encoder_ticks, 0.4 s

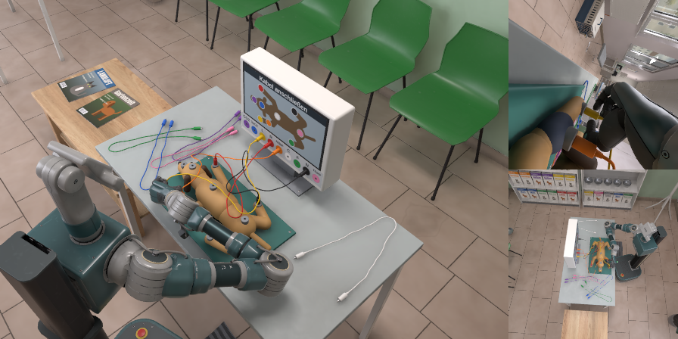R joints 56 41 -78 134 -150 40 138, 427 100 63, 83 36 -43, -44 89 -10, 10, tips 17 29 106, 18 64 107, 6 44 74, -10 39 64, -22 39 59. Torso joints 575. Base. Camera -258 -639 1209, 58 34 -74, 51 -86 0
2685,2516,1165,3571,340,2504,3622,10,17,29,106,18,64,107,6,44,74,-10,39,64,-22,39,59,575,0,0,2048

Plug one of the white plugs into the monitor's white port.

2730,2535,1195,3649,383,2569,3658,9,17,29,106,18,64,107,6,44,74,-10,40,65,-21,40,58,575,0,0,2048
